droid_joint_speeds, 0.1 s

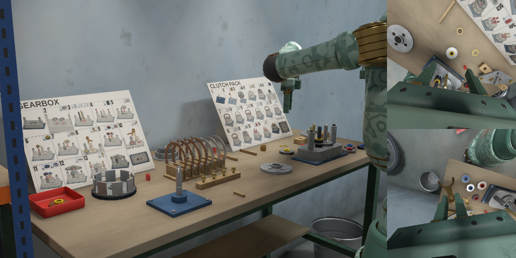R joints 96 83 -95 128 120 -104 50, 347 -367 204, -1 0 -100, -47 88 0, 17. L joints 80 7 -76 78 113 -121 -41, 496 -5 181, 1 1 -100, 48 -88 0, 70. Torso joints 357. Base. Camera -477 1364 466, 72 -65 -22, -67 -74 0

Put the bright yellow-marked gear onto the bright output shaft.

[0.00, 0.00, 0.00, -0.01, 0.00, 0.00, 0.00, 1.00, -0.33, -0.05, -0.02, -0.15, -0.45, 0.26, -0.33, 0.36, 0.000, 0.000, 0.000, 0.00]
